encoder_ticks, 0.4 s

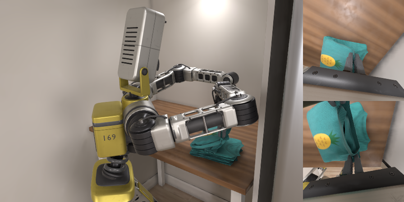R joints 102 9 -96 90 -78 85 -152, 412 33 931, 1 2 -100, 79 -61 0, 7. L joints 103 31 -98 86 101 -89 -74, 494 138 940, 0 0 -100, 79 -61 0, 7. Torso joints 338. Base. Camera -19 -893 1424, 13 94 -31, 99 -15 -6
3212,2152,961,3074,1155,3020,319,7,3219,2405,930,3029,3199,1034,1208,7,338,0,0,2048

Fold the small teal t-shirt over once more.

3237,2149,984,3065,1180,3048,317,5,3239,2407,947,3025,3214,1003,1206,7,338,0,0,2048
